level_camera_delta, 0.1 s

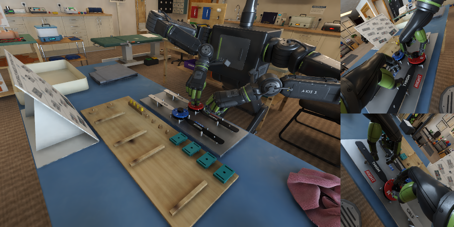R 139 377 687, 0 100 -1, -40 -1 -92, 18, tips 16 30 123, 23 61 125, 6 65 125, -10 43 56, -22 42 51. L 196 370 596, -23 94 26, 97 24 -3, 24, tips 15 -27 125, 24 -67 125, 6 -67 125, -10 -40 66, -21 -39 60. Base. Camera 440, 2 55 84, 100 -4 0

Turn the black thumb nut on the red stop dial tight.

R500500501500500500485t500515496i499496499m500491497r500500500l500500500 L500500500500500500499t500500500i500500499m500500500r500501500l501500500 B500500500
